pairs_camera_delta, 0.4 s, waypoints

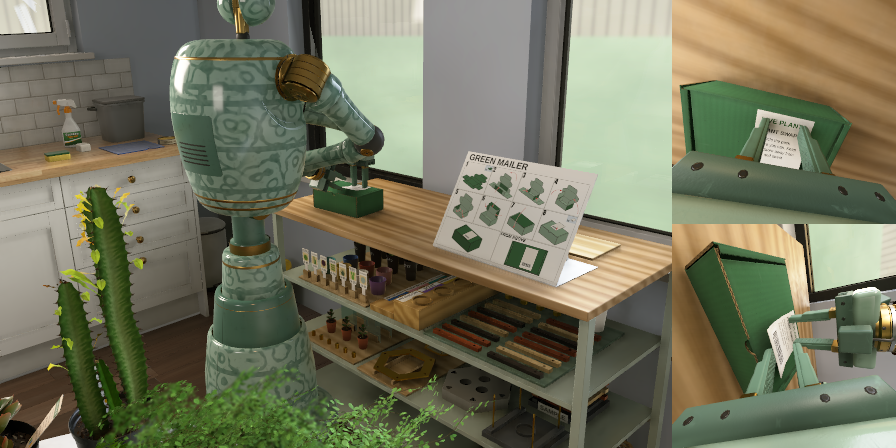R 16 -143 2277, 63 27 73, 32 -95 7, 26. L 85 -145 2344, 4 95 31, 71 19 -68, 40. Base. Camera 677, -4 -95 -31

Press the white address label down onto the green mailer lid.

R: position x=-4 y=-3 z=-41 rotation rx=+0.0 ry=-0.2 rz=-0.1 grip=+14 | L: position x=-2 y=-7 z=-3 rotation rx=-0.1 ry=+0.0 rz=+0.1 grip=+1 | base forward=+0 left=+0 turn_left=+0.0
